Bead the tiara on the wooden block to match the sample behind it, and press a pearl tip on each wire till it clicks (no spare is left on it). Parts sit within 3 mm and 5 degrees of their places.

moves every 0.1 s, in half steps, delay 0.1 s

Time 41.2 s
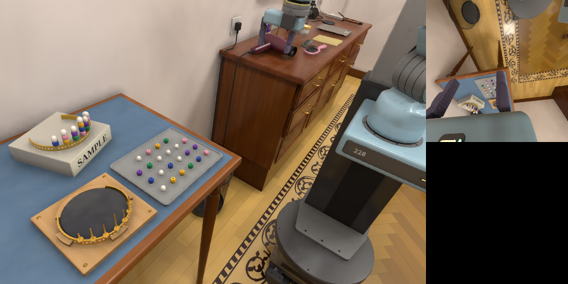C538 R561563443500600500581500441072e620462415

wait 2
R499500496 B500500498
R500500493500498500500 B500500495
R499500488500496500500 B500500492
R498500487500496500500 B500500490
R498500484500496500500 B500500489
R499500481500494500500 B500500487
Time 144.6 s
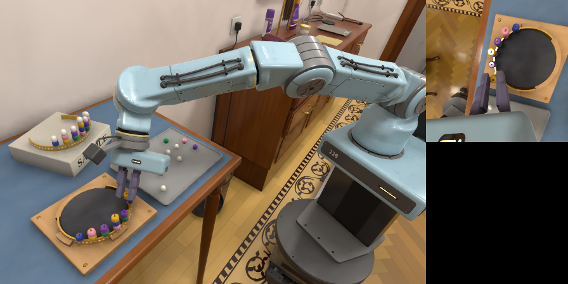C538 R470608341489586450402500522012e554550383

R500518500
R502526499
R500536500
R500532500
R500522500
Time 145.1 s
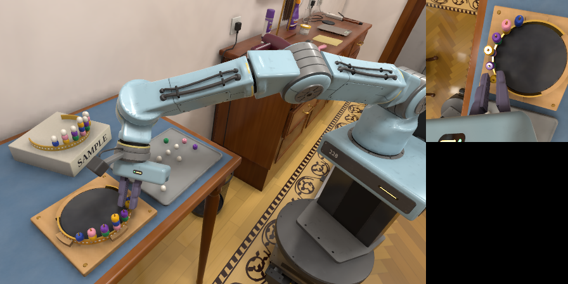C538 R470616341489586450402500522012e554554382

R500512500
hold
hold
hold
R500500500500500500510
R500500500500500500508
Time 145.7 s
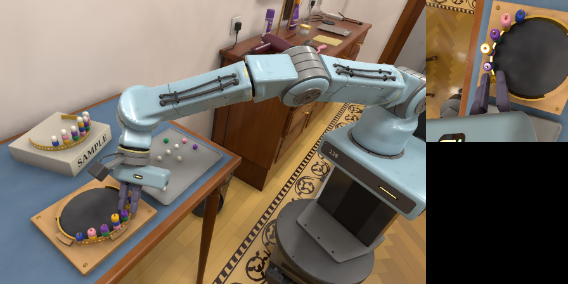C538 R470617341489586450402500522012e554555382

hold
hold
R500498500
R499492498
R497482502
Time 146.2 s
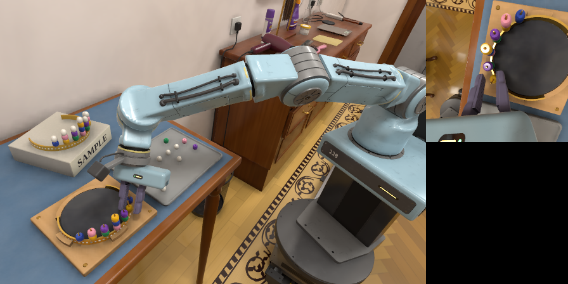C538 R470617341489586450402500522021e554555382

R502464516
R509452533
R519466560498498501500
R526494585496498501500
R529508595
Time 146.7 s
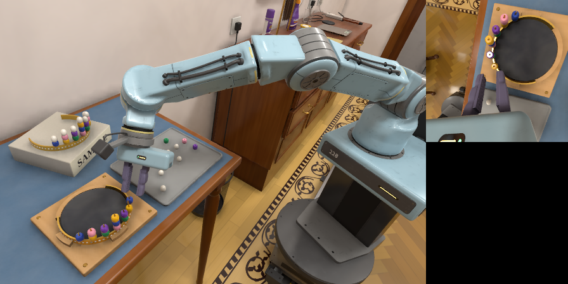C538 R472609351489585449402500521021e556540386

R530510597497498500500
R532510595497498500500
R531512598496498501500
R529510595496498501500
R529512595497498500500
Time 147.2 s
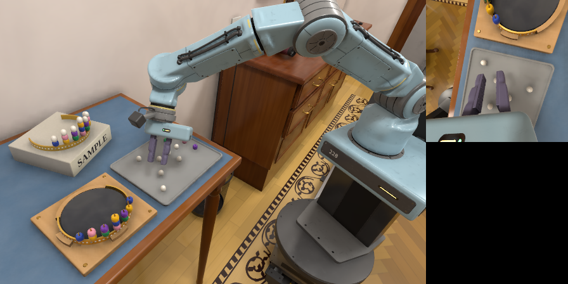C538 R481612377489583445402500519021e557529397

R530510594497498500500
R532510595497498500500
R529510595496498501500
R528512593496498501500
R524510581497498500500
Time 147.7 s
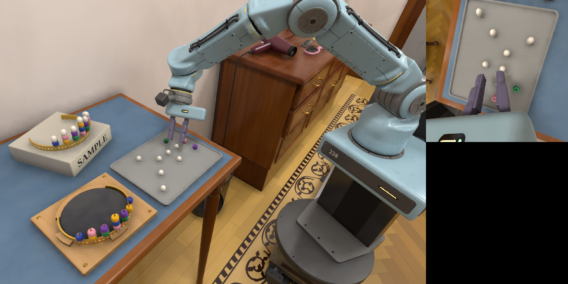C538 R489615403490581442402500517021e557526411

R519506560
R514504539
R508502524498500501500
R503502510
hold
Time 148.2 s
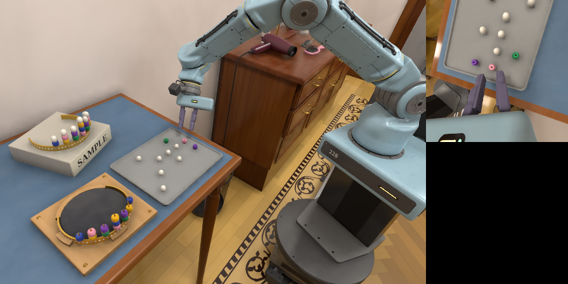C538 R493616416490580441401500517021e556525417

hold
hold
hold
R500508493
R499516486500500497500
R499522481
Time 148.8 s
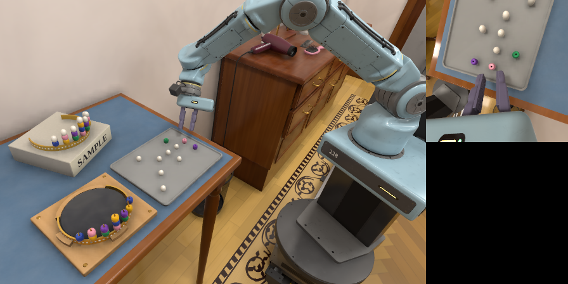C538 R493618414490580441401501517021e556526416

R499524481500500500500
R500522483
R501518487
R500514490
R501508494
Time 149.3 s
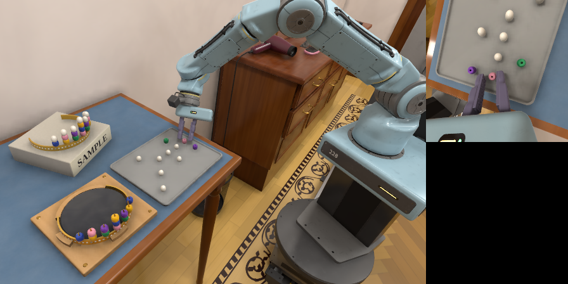C538 R493623410490580441401500517021e554529414

R500504497
hold
R500500500500500500488
hold
R500500500
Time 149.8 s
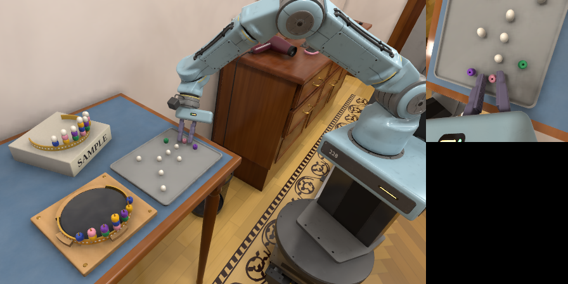C538 R493624410490580441401500517013e554529414

hold
hold
R500500500500500500495
hold
hold
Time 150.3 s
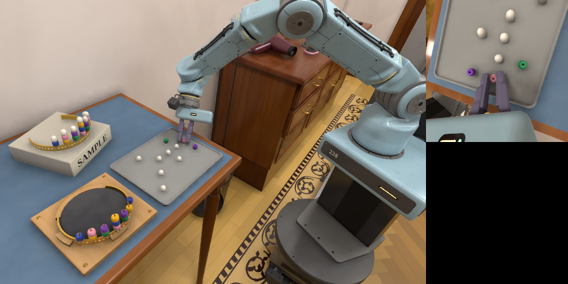C538 R493624410490580441401500517012e554530414

R500486500
R497472492
R488462467
R477462438
R470468418
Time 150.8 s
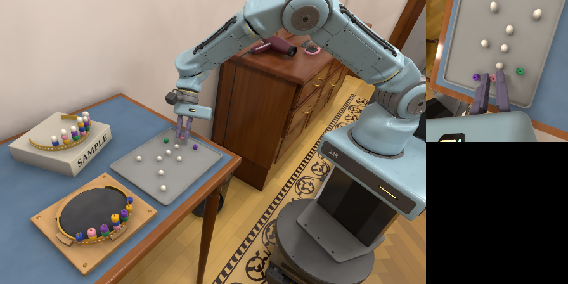C538 R491616403490580441401501517012e556526410

R467474410
R467478406
R467480406
R467480406
R468480407
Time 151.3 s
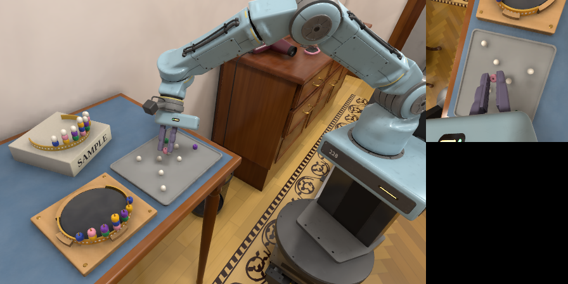C538 R481610378491580441401501517012e557529399

R468480407
R465480407
R466480408
R469480412
R473484421
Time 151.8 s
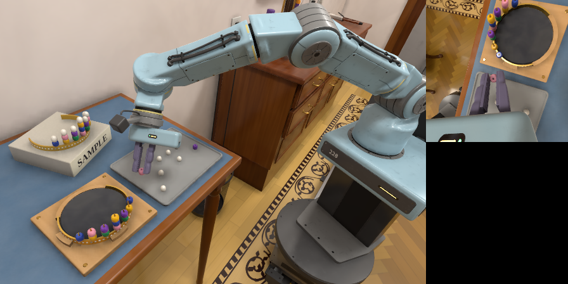C538 R472605353491580441401501517012e555540390

R478492439
R487504465
R494510485
R498508497
hold
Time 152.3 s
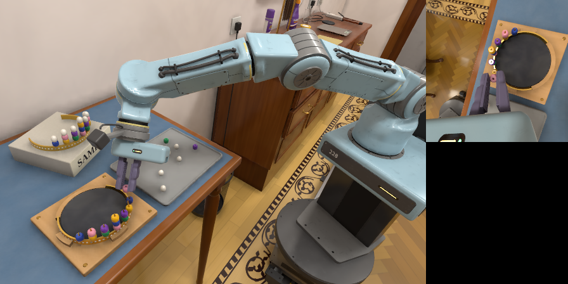C538 R469605344490580441401500517012e553548387

hold
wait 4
R503506493
R505512487
R505516487
R503514493
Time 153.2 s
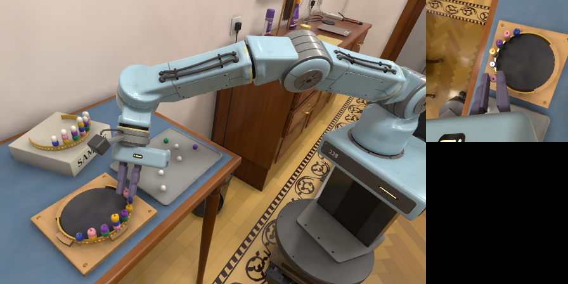C538 R470607342490580441401500517012e553549386

R502512499
R502512499
R500516500
R500522500
R500522500
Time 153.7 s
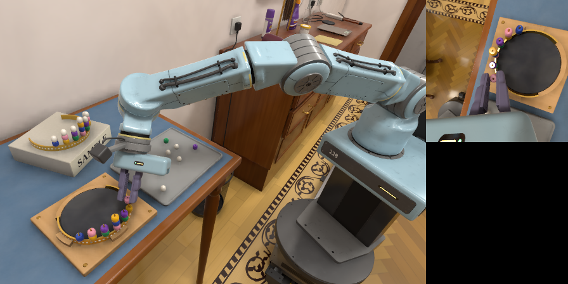C538 R470611342490580441401500517012e553551386

R500516500
R500508500
hold
hold
R500500500501500502510
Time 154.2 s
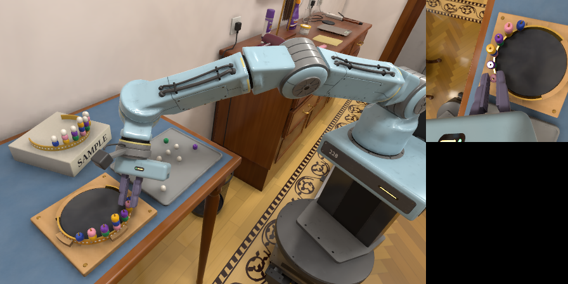C538 R470614342490580441401500517012e553552385

R500500500501500502508
R500500500500500500500
R500500500
R500498500
R497492500
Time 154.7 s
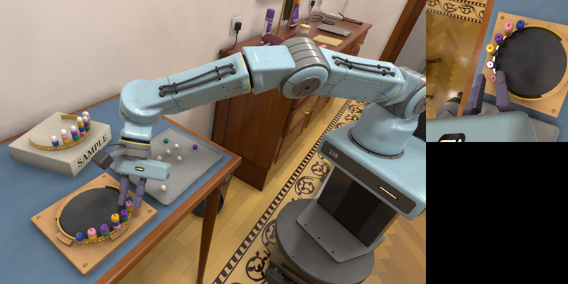C538 R470613342490580441401500517021e553552385

R497486502
R505484514497508500500
R515484524496518501500
R523494532494524502500
R529508541494528502500
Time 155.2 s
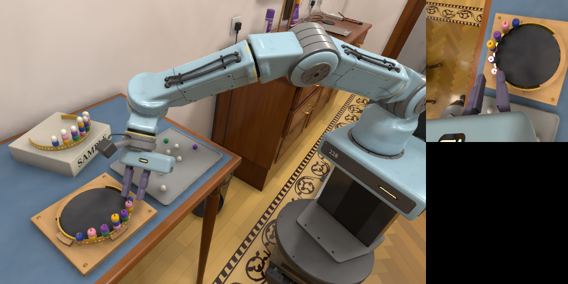C538 R473610346483578440404500528021e557540385

R531514547494532502500
R533514545492534503500
R533514545494534505500e528452497
R532514548495534504500
R534514547495534504500
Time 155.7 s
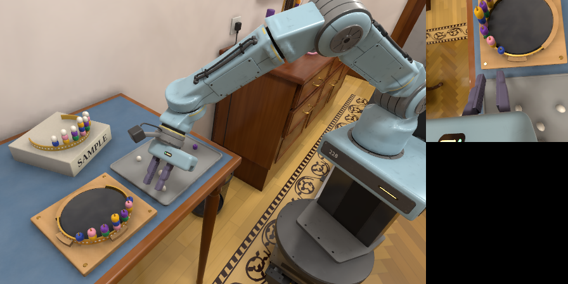C538 R481614359462573444417500556021e564525384

R534516547495532504500
R529514541495528504500
R522510531497522502500
R515506521500516503500
R508502511500510503500
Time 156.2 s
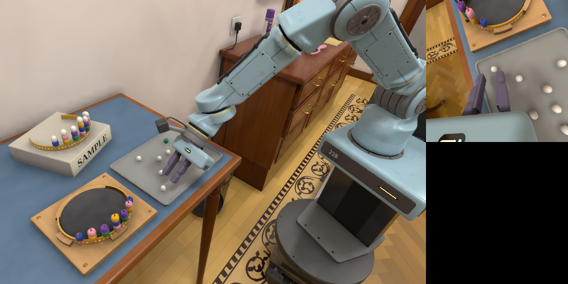C538 R488617368447570452433500574020e568519385

hold
hold
R500500500
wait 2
R491510491
R484520484497500500500
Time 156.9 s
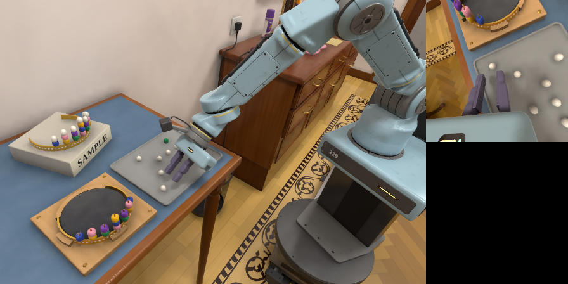C538 R488617369446570453434500575021e568520384

R483526480
R486522483
R487516485
R491512491
hold
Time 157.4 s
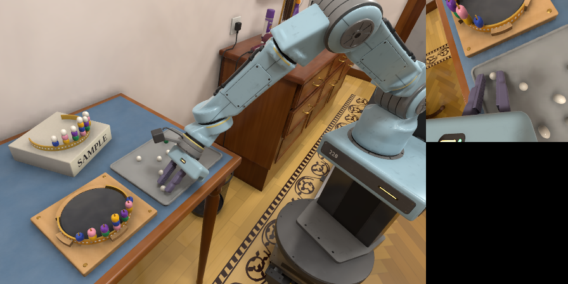C538 R484623364446569452434501575021e565526383

hold
R500500500500500500486
hold
hold
hold
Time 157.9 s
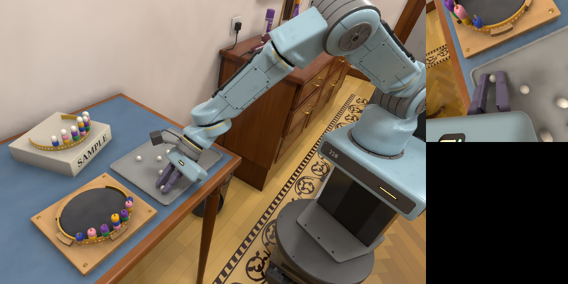C538 R484623364446569452434501575013e565526382

hold
hold
hold
hold
R500484500
R496466495
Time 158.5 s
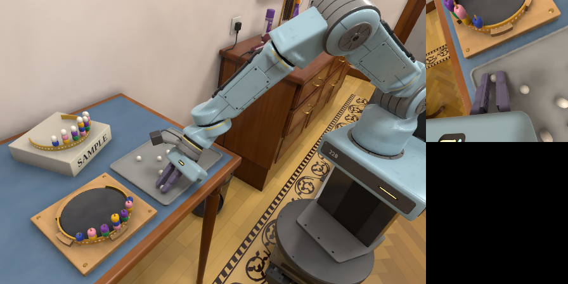C538 R484622364446569452434501575012e565525383

R480450475
R460446455
R444452436
R436462425
R433470420
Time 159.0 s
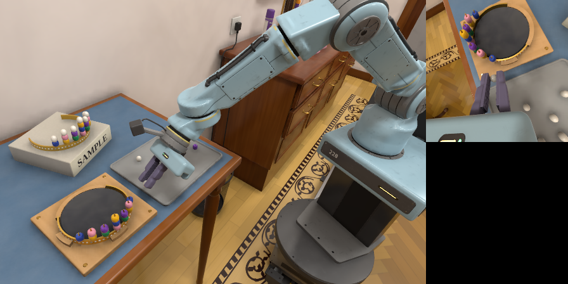C538 R473610351446569452434501575012e566526380

R434470422
R439472428
R443476435
R449490443
R457512450
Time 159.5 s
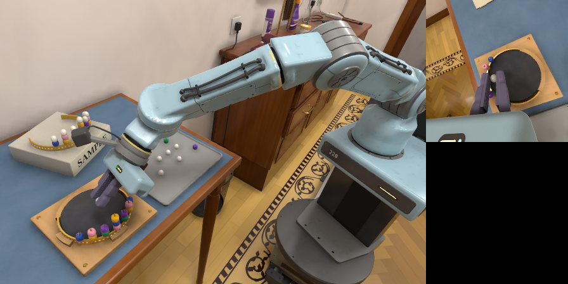C538 R457603333446570452434500575012e561545373

R473526465
R488526484
R498516497
hold
hold
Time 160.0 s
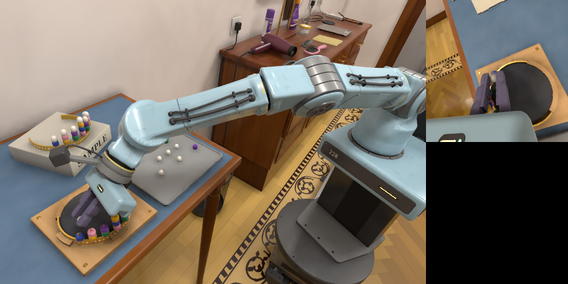C538 R453608328446569452434501575012e558556373

hold
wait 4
R496506491
R490514483503500500500
R492518486
R497514492
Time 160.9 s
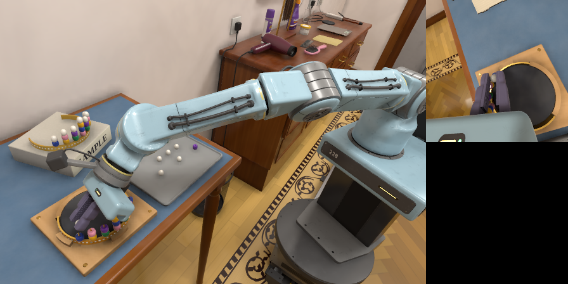C538 R452610326446570453434500575012e556562373

R499512498
R499516498
R500518500
R500524500
R500530500
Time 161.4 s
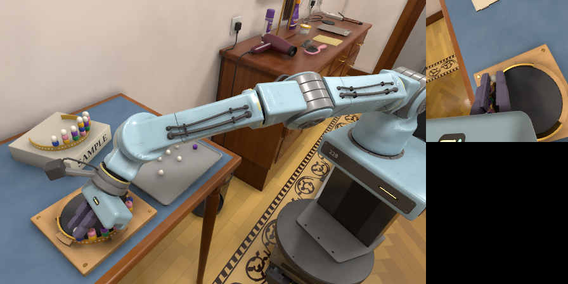C538 R452612325445569452434500575012e556564374

R500534500
hold
hold
R500518503
R500510500
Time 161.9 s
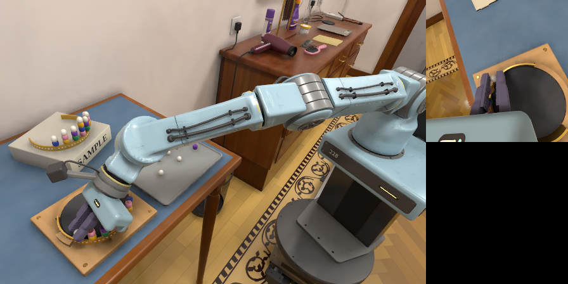C538 R451614325445568452434500575012e556565374

R500506500
R500502500502500499510
R500502500500498500508
hold
hold
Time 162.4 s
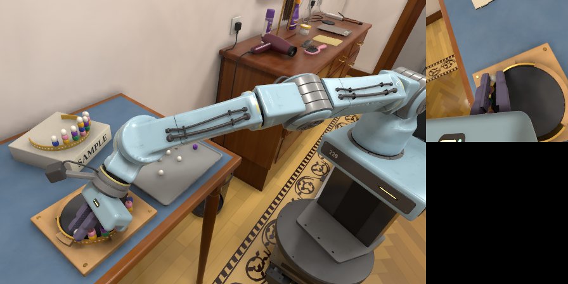C538 R451614325446569452433500575012e556565374

hold
hold
hold
R498500501
R497498502
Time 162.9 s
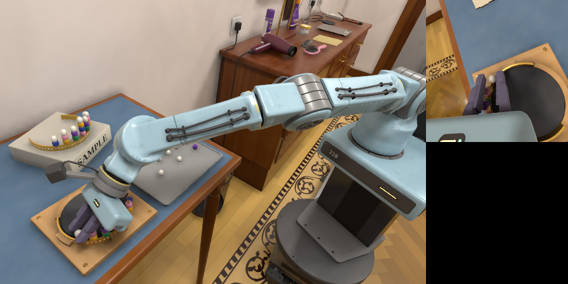C538 R451614325446569452433500575020e556565374

R498482504
R501466504502502499500
R510462517
R519470533502502499500
R526470540502504499500
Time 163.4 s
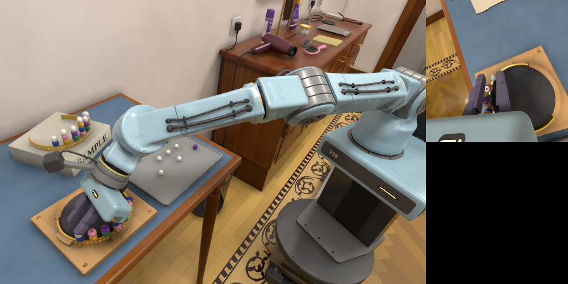C538 R452608328446570453434500575020e558555373

R533484553500504497500
R539502565502506496500
R545514576503506498500
R554518582503506498500
R557520592504508495500
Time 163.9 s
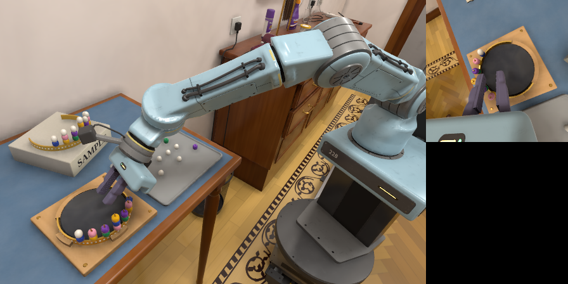C538 R463607345445572457438499578020e565532376

R556520595504508495500
R559520596504508495500
R559520596504508495500
R554520589504508495500
R548522581504506495500
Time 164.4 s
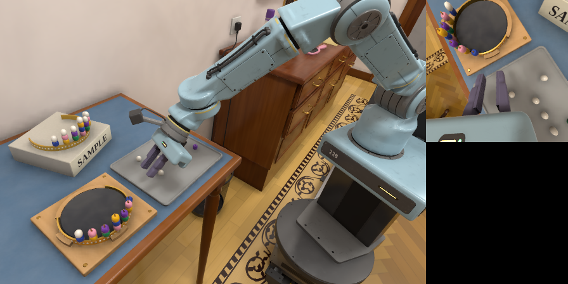C538 R479612370445575463444500583020e568518386

R537520562502504496500
R519520533
R507518513
hold
hold
